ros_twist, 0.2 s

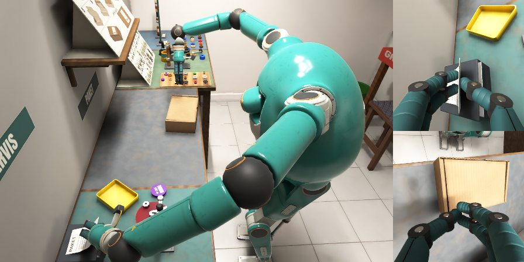R 471 -388 146, -6 45 -89, 1 89 45, 0, tips 0 -4 145, 12 6 146, -12 5 146. L 614 445 132, 61 -50 -61, -74 -10 -66, 0, tips 0 9 146, 12 -7 148, -12 -5 147. Base. Camera 302 842 838, 5 -77 -63, -100 -7 0

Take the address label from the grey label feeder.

right_twist: {linear: {x: 0.000, y: 0.000, z: 0.000}, angular: {x: 0.00, y: 0.00, z: 0.00}}
right_gripper: {position: 0.000}
right_thumb: {thumb_x: 0.000, thumb_y: 0.000, thumb_z: 0.000}
right_index: {index_x: 0.000, index_y: 0.000, index_z: 0.000}
right_middle: {middle_x: 0.000, middle_y: 0.000, middle_z: 0.000}
left_twist: {linear: {x: 0.002, y: 0.000, z: 0.111}, angular: {x: 0.00, y: 0.00, z: 0.00}}
left_gripper: {position: 0.000}
left_thumb: {thumb_x: 0.000, thumb_y: -0.032, thumb_z: -0.018}
left_index: {index_x: 0.000, index_y: 0.027, index_z: -0.016}
left_middle: {middle_x: 0.000, middle_y: 0.032, middle_z: -0.019}
cmd_vel: {linear: {x: 0.000, y: 0.000}, angular: {z: 0.00}}
